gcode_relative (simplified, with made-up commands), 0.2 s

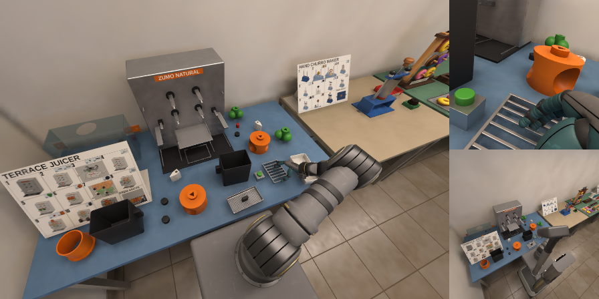R 349 -284 34, 5 53 -85, 100 -3 4, 61, tips 13 3 105, 17 74 106, 4 81 105. Base. Camera 11 130 783, 60 -23 -77, -36 -93 0

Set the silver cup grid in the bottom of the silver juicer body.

G91 G1 X0.8 Y0.1 Z1.1 A0.0 B0.0 C0.0 S46.3
